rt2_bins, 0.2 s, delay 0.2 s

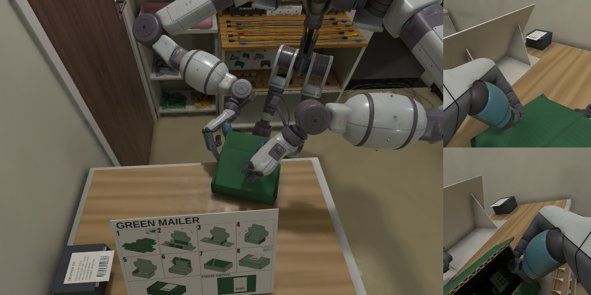R 617 -137 93, 66 43 -61, 61 -78 12, 0, tips 23 45 153, 25 65 154, 9 55 79. L 667 -22 150, -5 -42 -91, -99 11 0, 0, tips 21 -51 152, 25 -65 154, 9 -54 90. Base. Camera 1091 73 818, -56 -24 -79, -40 91 1

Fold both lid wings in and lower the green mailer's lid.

0 126 126 133 128 128 128 254 127 117 133 126 139 134 128 128 128 128 128 128 128 128 128 255 127 134 130 127 121 130 128 128 126 128 128 128
